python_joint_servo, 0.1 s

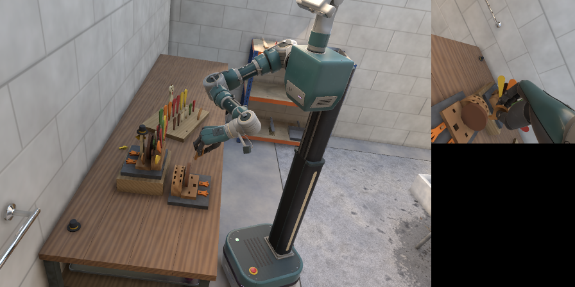R joints 62 8 -90 103 9 -115 77, 499 58 233, 22 -40 -89, 97 -2 24, 1, tips 15 37 124, 24 53 125, 5 53 124, -10 43 56, -22 41 51. Torso joints 863. Base. Camera 907 1035 960, -36 -76 -54, -93 35 13
arm.servo_j([1.086, 0.144, -1.576, 1.804, 0.161, -1.999, 1.348])
arm.gripper.move(0.001)
arm.move_thumb(0.015, 0.037, 0.124)
arm.move_index(0.024, 0.053, 0.125)
arm.move_middle(0.005, 0.053, 0.124)
arm.move_ring(-0.010, 0.043, 0.056)
arm.move_little(-0.022, 0.041, 0.051)
torso.move(0.863)
base.move(0.000, 0.000, 0.000)

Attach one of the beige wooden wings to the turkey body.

arm.servo_j([1.116, -0.067, -1.673, 1.445, 0.266, -2.001, 1.541])
arm.gripper.move(0.000)
arm.move_thumb(0.017, 0.054, 0.118)
arm.move_index(0.022, 0.045, 0.122)
arm.move_middle(0.005, 0.045, 0.120)
arm.move_ring(-0.010, 0.042, 0.056)
arm.move_little(-0.021, 0.041, 0.052)
torso.move(0.862)
